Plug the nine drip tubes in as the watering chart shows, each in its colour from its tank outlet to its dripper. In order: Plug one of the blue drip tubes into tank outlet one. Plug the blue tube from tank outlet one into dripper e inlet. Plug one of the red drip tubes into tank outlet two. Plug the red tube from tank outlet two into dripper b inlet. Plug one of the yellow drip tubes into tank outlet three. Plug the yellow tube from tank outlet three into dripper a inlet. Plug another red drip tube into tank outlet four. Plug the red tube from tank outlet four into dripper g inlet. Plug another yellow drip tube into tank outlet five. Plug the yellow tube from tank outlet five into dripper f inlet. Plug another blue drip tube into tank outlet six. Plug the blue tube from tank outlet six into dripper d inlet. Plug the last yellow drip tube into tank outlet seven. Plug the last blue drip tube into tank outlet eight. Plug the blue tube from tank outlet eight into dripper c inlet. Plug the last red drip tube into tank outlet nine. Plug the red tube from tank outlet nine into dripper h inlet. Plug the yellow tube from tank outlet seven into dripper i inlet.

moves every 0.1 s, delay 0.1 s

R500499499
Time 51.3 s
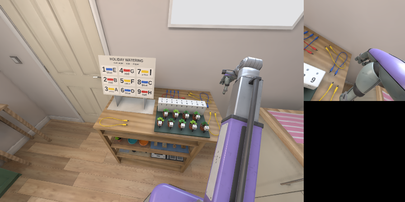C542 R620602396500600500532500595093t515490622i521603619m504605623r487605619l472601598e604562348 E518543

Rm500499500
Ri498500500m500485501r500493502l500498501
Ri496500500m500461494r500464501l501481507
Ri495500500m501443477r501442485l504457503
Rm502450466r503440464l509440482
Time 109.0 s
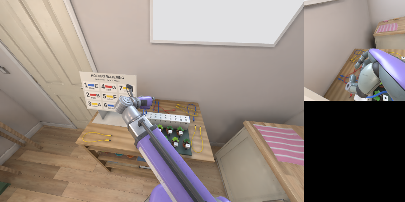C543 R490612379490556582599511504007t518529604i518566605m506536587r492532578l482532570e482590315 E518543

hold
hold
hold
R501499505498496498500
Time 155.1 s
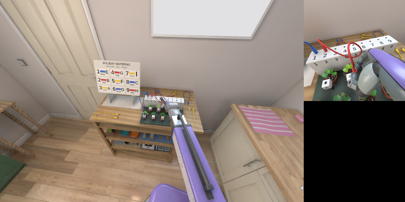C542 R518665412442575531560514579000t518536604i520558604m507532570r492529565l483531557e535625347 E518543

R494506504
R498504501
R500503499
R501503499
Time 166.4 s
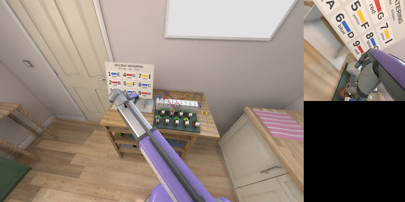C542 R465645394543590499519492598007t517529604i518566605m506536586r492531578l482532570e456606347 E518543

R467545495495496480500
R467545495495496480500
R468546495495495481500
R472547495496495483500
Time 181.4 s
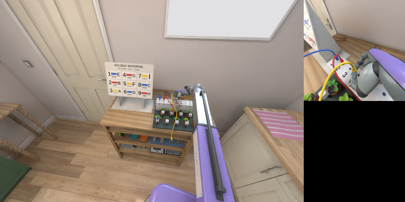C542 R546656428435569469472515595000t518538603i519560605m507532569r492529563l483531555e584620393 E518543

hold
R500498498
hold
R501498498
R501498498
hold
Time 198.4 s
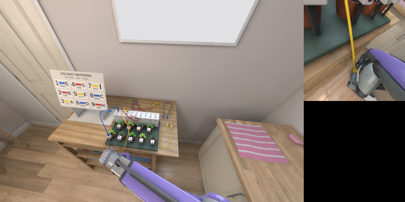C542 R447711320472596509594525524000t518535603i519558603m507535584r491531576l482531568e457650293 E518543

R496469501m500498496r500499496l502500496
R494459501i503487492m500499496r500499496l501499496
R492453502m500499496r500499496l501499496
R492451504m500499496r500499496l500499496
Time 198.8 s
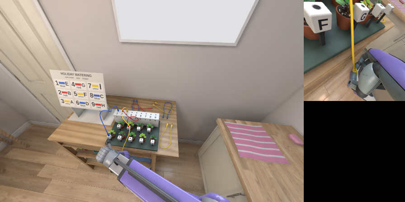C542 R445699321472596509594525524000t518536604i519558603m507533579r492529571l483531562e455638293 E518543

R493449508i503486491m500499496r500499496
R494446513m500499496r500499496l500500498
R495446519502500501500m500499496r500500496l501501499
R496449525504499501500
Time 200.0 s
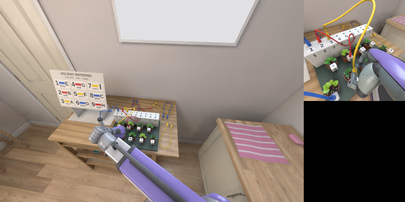C542 R440659351460583539587520546000t518536604i519558604m507532570r492528565l483531556e458616302 E518543

R497504530514496503500
R496512522508498502500
R496514512
R498509505
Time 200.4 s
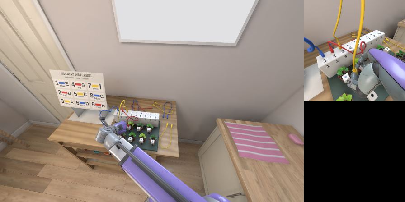C542 R438661361456575549584515553000t518536604i519558604m507532570r492528565l483531556e459621304 E518543

R500502501
hold
hold
hold
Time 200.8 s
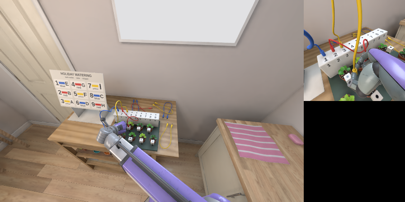C542 R438663363456574550584514553000t518536604i519558604m507532570r492528565l483531556e458624305 E518543

hold
hold
R501499500500494500500
R501500502499489499500
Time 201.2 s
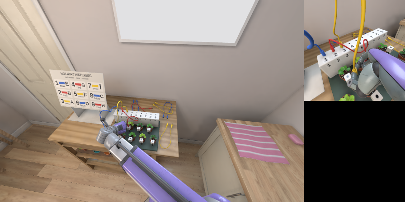C542 R438663363456574550584514553000t518536604i519558604m507532570r492528565l483531556e458624305 E518543

R497506509499487499500
R492512516499488499500
R490513517500492500500
R492509512500496500500
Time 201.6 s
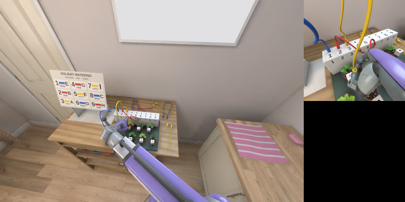C542 R436666366449575542575514565000t518536604i519558604m507532570r492528565l483531556e462625308 E518543

R496505506
R499504502
R501504500
R501503500
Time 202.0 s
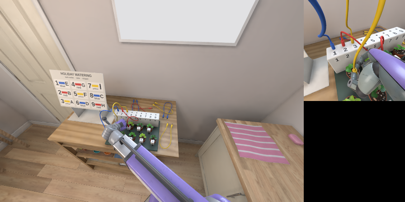C542 R433669369448576540572514568000t518536604i519558604m507532570r492528565l483531556e460628312 E518543

R501503500
R501503500
hold
hold
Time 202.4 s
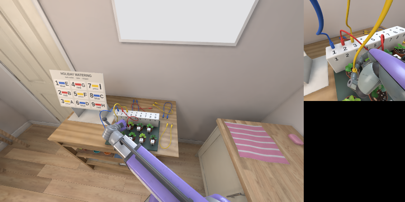C542 R433670369448575540572514568000t518536604i519558603m507532570r492528565l483531556e460629312 E518543

hold
hold
R501503500t502519487i504482487m500501500r500501498l501500501
R501505500t501520486i504481486
R501505500
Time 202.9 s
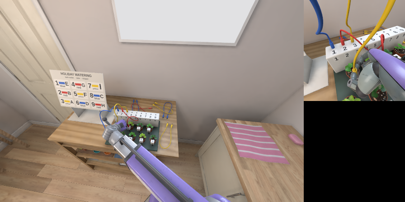C542 R433671369448576540572514567000t519536604i519558603m507532570r492529564l483531556e460630312 E518543

Rt501520486
hold
R500502500
hold
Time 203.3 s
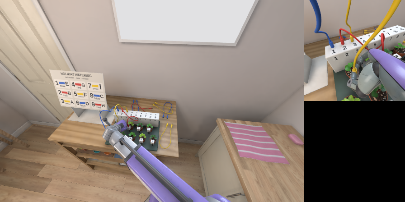C542 R433671369448575540572514568000t519536604i519558603m507533570r492529564l483531556e460630312 E518543

R500503500t502524482i505478482
R500505500t502525480i505477480
R500507500
R500509500
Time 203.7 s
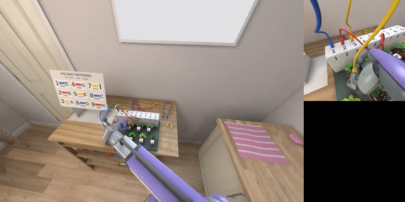C542 R433671369448575540572514568000t519537604i520558603m507533570r492529564l483531556e460630312 E518543

R500510500i505477481
R500511500
R500508500
hold
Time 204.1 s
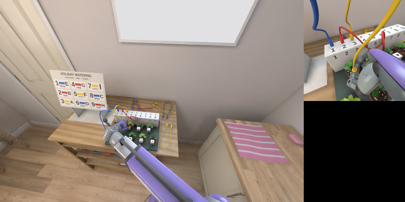C542 R433673369448575540572513568000t520537604i520557603m507533570r492529564l483531556e460631312 E518543

R500505500t500514491i502487491r500500499
R500501500t499500500i500500501r500500501l501500500
R500498500t500499500i500501500r499500500l500500499
R501497500r500500499l499500500
R501494500t500499500i500500499r500500499l500500501
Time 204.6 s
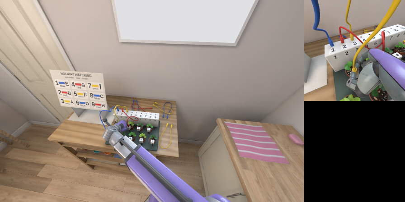C542 R433672369448576540573514567000t520535604i520560603m507533570r492529564l483531556e460631312 E518543

R501490500t500499500i499500500l500500501
R501485500t500496499i500502500
R501483500t500496499i500502500
R501486500t500498500m500500502r500500501l501500502
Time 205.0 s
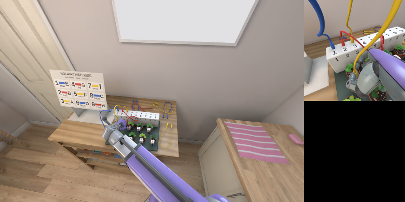C542 R433668369448576540572514567000t520532604i519562603m507533570r492529564l483531556e460627312 E518543

R501492500t498500500i499501501m500501508r500500503l500500508
Ri499501501m500502509r499501509l500499508
Rm499502509l500500506
Rm499501504r499501505l500500505
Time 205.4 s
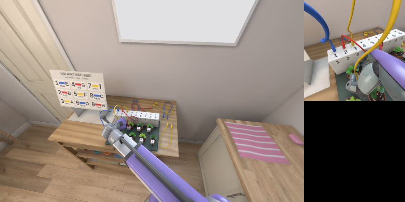C542 R433666369448576540573514567002t518532604i518563604m507534578r492529571l482530563e460625312 E518543

R501499499t499498500i499502500m500501503r500501503l500500504
R505499495i499503500m500501503r500501503l500500504
R509499491r500501503l500501502
R514497485m500501503l500501502
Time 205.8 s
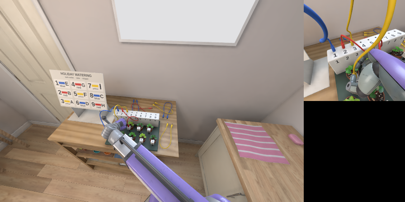C542 R434666368448576540572514567005t517530604i518565604m506535583r491530576l482530568e461625311 E518543

R517492483m500501503l500501502
R516475483l500501503
R513457487m500501502l500501502
R509445491
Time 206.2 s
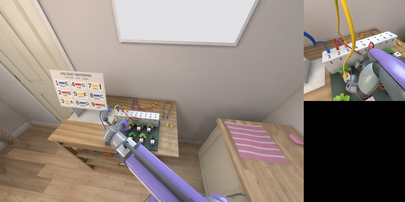C542 R440657361448575540572514567006t517530604i518566605m507536586r491531578l482532570e468618304 E518543

R507442494
R505441495
R505440496
R506440497500500499500
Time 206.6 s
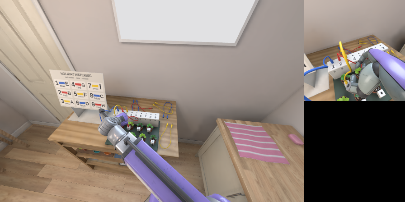C542 R442634359448576540572514567007t517530604i518566605m507537587r491531578l482532570e470600302 E518543

R509444501499499498500
R515456512497497493500
R521472525495494488500
R524492534494492484500
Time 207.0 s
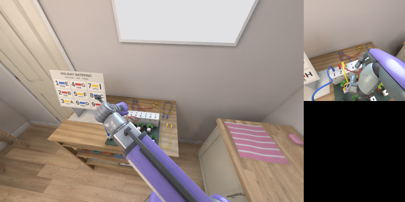C542 R448617363454582535571510570007t517530604i518566605m507537587r491531578l482532570e471584308 E518543

R525507537493492483500
R525515538493492483500
R525517538493492483500
R525518538493492483500
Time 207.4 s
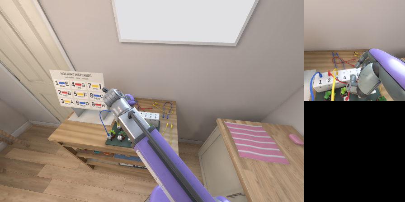C542 R457621375469592523565503576007t517530604i518566605m507537587r491531578l482532570e473583320 E518543

R525518538493492483500
R524518537493492483500
R524517537494492483500
R524518537494492482500
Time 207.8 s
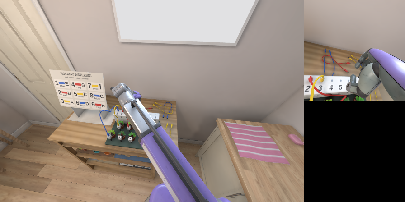C542 R467629390489599511555497583007t517530604i518566605m507537587r491531578l482532570e474586337 E518543

R524517537494492482500
R524518536493492483500
R524518537493492483500
R524519536493492483500
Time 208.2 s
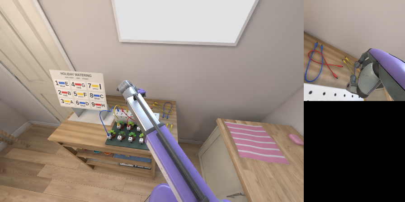C542 R478637406515599500543494590007t517530604i518566605m507537587r491531578l482532570e475593358 E518543

R523518536494492483500
R523519536494492483500
R523519536494492483500
R524520535493492483500
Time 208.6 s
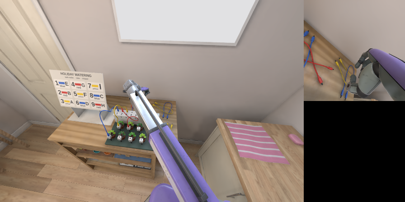C542 R488645421538592494531494595007t517530604i518566605m507537587r491531578l482532570e476602374 E518543

R523523534494492484500
R519531528495493487500
R513540519497495491500
R507544509499497495500
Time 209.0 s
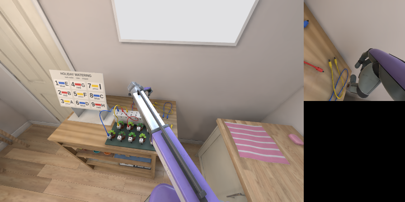C542 R495655431554584491522497597007t517530604i518566605m507537587r491531578l482532570e477611384 E518543

R503546502500499498500
R501546499
R501546498
R500538499
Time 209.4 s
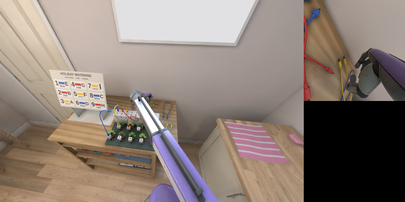C542 R497676433557582491520496598007t517530604i518566605m507537587r491531578l482532570e477632387 E518543

R500529499
R500515499
R501505498
hold
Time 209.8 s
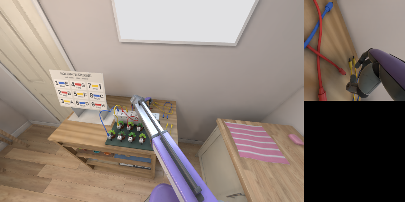C542 R497684433557582491520496598007t517530604i518566605m507537587r491531578l482532570e477639387 E518543

hold
hold
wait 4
R501509499500498500500
R501520499500496500500
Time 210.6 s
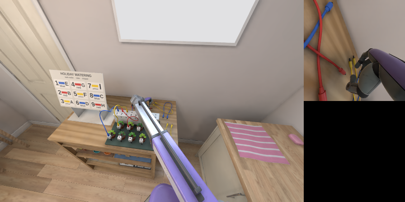C542 R497684433557582491520496598007t517530604i518566605m507537587r491531578l482532570e477640386 E518543

R502523499500496500500
R501519499
R501515499
R501512499
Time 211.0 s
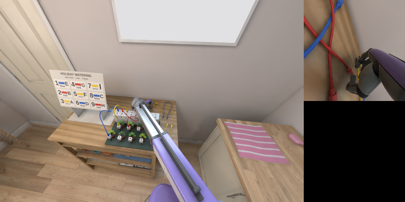C542 R497693433557582494516496599007t517530604i518566605m507537587r491531578l482532570e478647386 E518543

R501507499
hold
Ri500499501
Rt501499501
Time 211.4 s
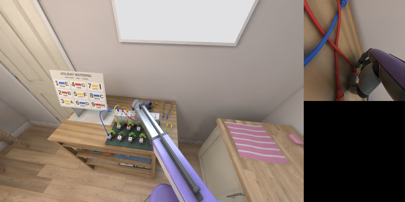C542 R497695433557582494516496599007t517530603i518566605m507537587r491531578l482532570e478648386 E518543

hold
Rt501503501i500498500
Rt501504501i501496500
hold
Rt501503500i501495499
Ri501495499
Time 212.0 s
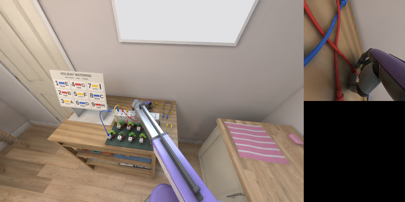C542 R497695433557582494516496599003t517533604i518565605m507537587r491531578l482532570e478648386 E518543

Rt501502500
Rt501502500i501496499
Rt501502500i501496499
Rt501503500
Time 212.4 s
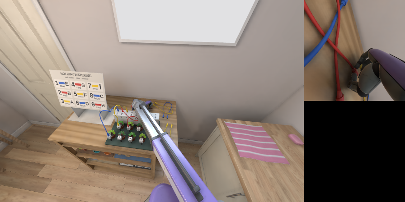C542 R497695433557582494516496599000t517535604i519561604m507537587r491531578l482532570e478648386 E518543

Rt501502499i500497499
Rt502510494i502489494m500498497r500499497l501500498
Rt503517489i504483488m500498496r500499496l502499496
R501499499t503518488i504482487m500498496r500499496
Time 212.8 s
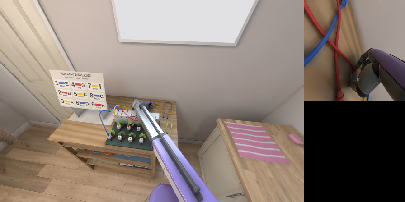C542 R497695433557582494516496599000t517537602i519559603m507536585r491531577l482532569e478648386 E518543

R501494499t503519488i504481488m500498496r500499496l502499496
R501486499m500498496r500499496l502499496
R501477499t502516490i503485490m500499496r500499496l501499496
R504472498t501511493i502489493m500499496r500499496l501499496
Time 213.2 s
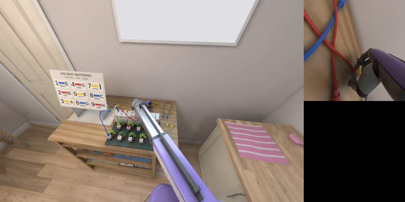C542 R497691433557582494516496599000t517538604i519559604m507533579r492529572l484530563e478644385 E518543

R511469496t501508495i501491495m500499496r500499496l501500496
R523467493m500499496r500499496
R536466490m500499496r500499496l500501498
R545465487m500499496r500500496
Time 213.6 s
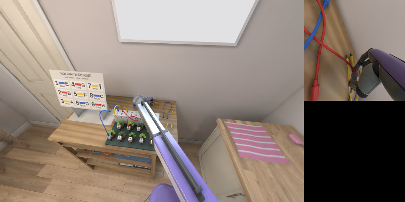C542 R505678431557582494516496599000t517537604i519559604m507532575r492528568l484530558e485634383 E518543

R547464487t501510494i502490494m500500497l500501499
R545461486t502512493i503488493m500500497r500500497
R543457486t502514491i503487491m500501498r500500497
R540455486t502516489i503485489
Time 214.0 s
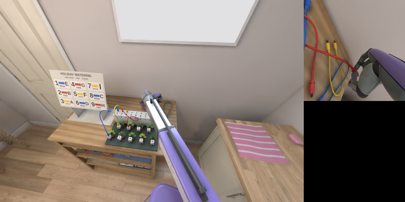C542 R523663426557582494516496599000t517537603i519558604m507532571r492528565l483531557e501621377 E518543

R536452487t503518488i504483488
R533450487500500501500t503520486i504482486r500501498
R531447487500500503500
R527448487501501507500
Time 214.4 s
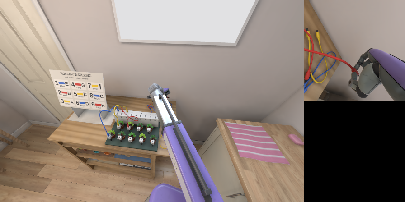C542 R534647422556583494516497599000t517537603i519558603m507533570r492529565l483531557e510609373 E518543

R521450487502501513500
R514454489502501517500
R508461491502501520500
R504466493502502520500
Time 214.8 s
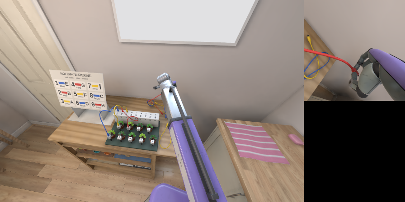C542 R541628417540592495517498598000t517537603i519558603m507533570r492529565l483531557e523590368 E518543

R503469493503501521500
R503469493503501521500t503518488i504483488m500500499
R503470493502501521500t502515490i503486491r499500498
R503469493502502521500i503487491l501500500
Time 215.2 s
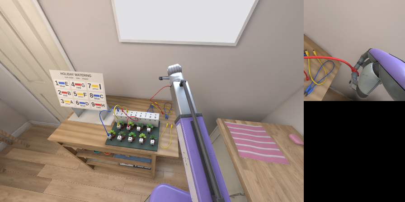C542 R541615415509600498520500598000t517537604i519558604m507533570r492529564l483531557e537573364 E518543

R503470493502501521500t502511493i502490494
R503470492503501521500t502510494i502491495r500500498l501500500
R503470493503501521500t502509495i502492495l500500501
R503471493502501521500t501511493i502490493
